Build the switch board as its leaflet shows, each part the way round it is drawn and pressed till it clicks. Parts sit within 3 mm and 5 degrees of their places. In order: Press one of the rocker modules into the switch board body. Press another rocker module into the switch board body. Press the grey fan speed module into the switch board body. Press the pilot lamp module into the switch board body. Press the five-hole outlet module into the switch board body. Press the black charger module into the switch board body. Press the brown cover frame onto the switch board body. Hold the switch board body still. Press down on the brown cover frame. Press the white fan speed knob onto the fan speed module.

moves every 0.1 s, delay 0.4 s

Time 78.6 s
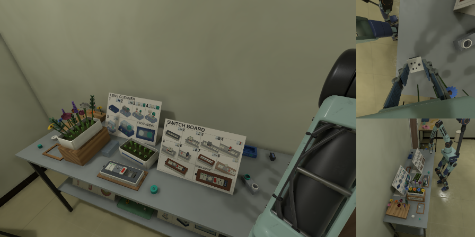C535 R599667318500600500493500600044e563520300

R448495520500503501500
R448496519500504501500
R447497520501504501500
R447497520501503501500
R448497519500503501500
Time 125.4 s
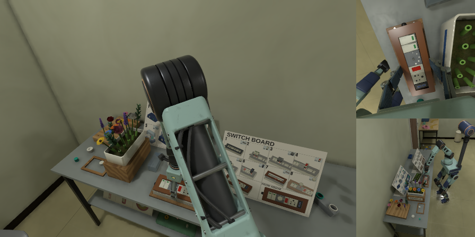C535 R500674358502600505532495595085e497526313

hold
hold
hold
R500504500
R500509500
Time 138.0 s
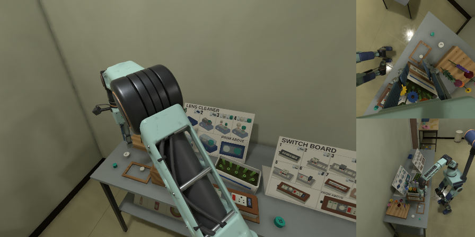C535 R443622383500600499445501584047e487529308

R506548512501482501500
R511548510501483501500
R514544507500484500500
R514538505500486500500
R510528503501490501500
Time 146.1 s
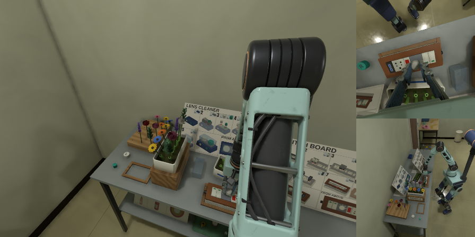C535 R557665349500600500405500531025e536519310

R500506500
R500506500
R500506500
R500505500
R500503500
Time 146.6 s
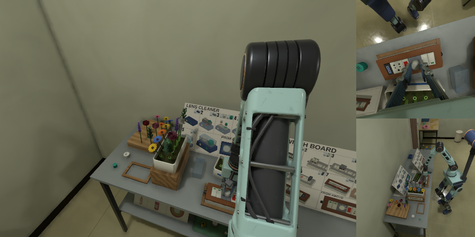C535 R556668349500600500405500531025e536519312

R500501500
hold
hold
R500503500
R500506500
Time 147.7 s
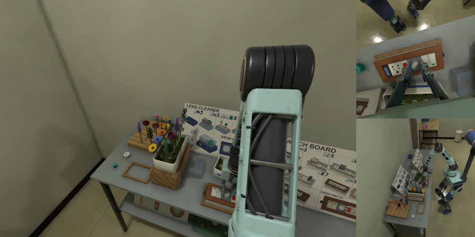C535 R556671349500600500405500531026e537522315

R500498500
R500495500
hold
hold
hold
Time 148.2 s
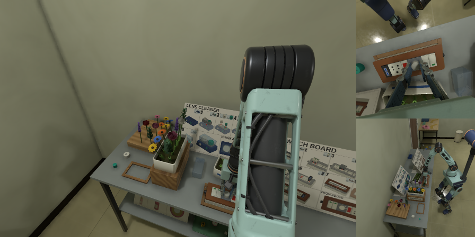C535 R556671349500600500405500531025e537522315

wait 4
R500501500
R500504500500500500517
hold
hold
hold
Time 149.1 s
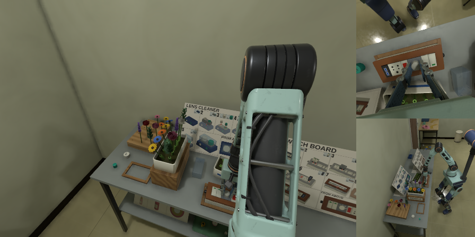C535 R556670349500600500405500531025e537521314

hold
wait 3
R500489499
R500476498500500500540
R499466495500499500540
R498461492500499500540
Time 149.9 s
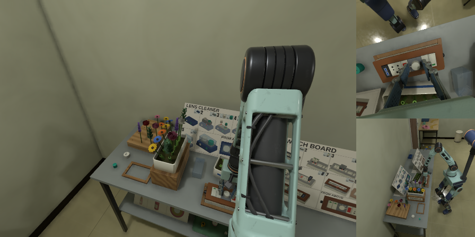C535 R556671349500600500405500531043e538522315

R497461487500500500540
R495462482499500500540
R494466478499500500540
R494472477499500500540
R495479480499500500532
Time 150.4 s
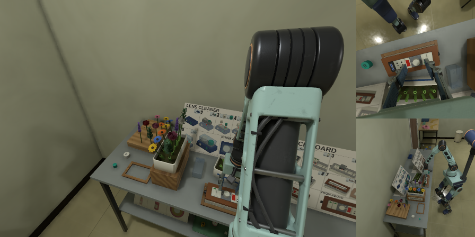C535 R555658347500600500405500530064e534514303

R497486486
R498493493
hold
hold
R500501500
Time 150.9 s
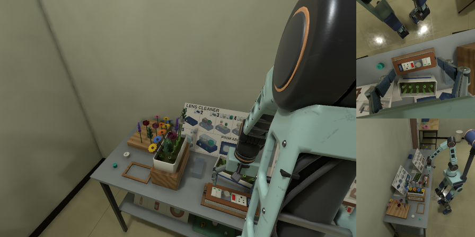C535 R552640336500600500405500530134e531506280

hold
hold
hold
hold
hold
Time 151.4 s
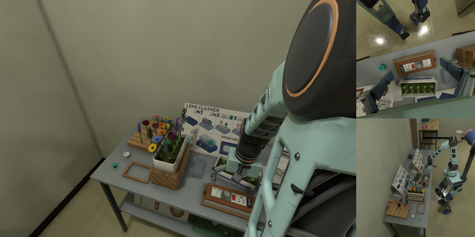C535 R552639334500600500405500530138e531505277

hold
hold
hold
hold
hold
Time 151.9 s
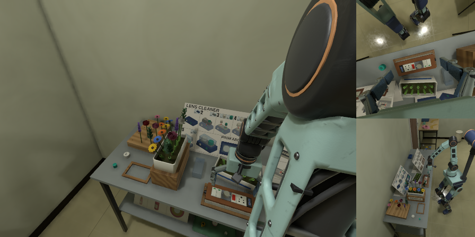C535 R552639334500600500405500530138e531505277

hold
hold
hold
hold
hold
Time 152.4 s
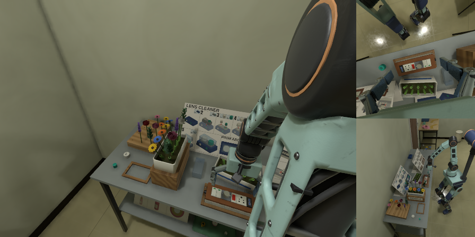C535 R552639334500600500405500530138e531505277

done
